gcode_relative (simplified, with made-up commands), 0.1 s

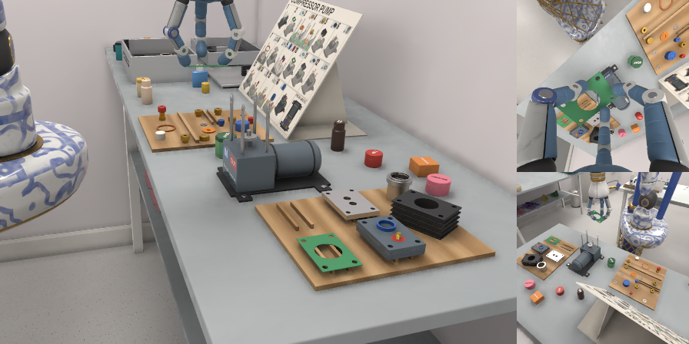R 322 -255 228, 5 10 -99, 100 -3 4, 44, tips 0 -33 147, 21 12 144, -26 19 147. Base. Camera -198 -958 406, 62 67 -40, 74 -67 3

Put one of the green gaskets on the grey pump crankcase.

G91 G1 X14.6 Y-15.8 Z-5.3 A1.5 B-1.0 C1.8 S28.5
